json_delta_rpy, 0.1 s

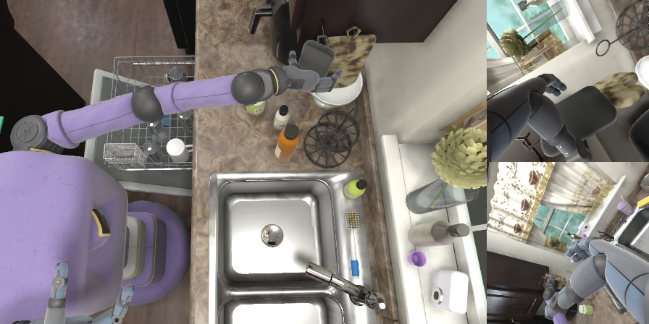R 360 -101 647, 43 89 12, 86 -37 -37, 83, tips 17 -11 104, 26 92 107, 7 92 107. L 772 388 459, 49 84 -24, -86 50 0, 83, tips 17 21 99, 26 -102 101, 7 -102 101. Camera 586 -75 1198, 1 28 -96, 100 -2 0

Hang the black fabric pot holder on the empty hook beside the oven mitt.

{"left": {"position": {"x": -4.4, "y": -7.3, "z": -0.3}}}
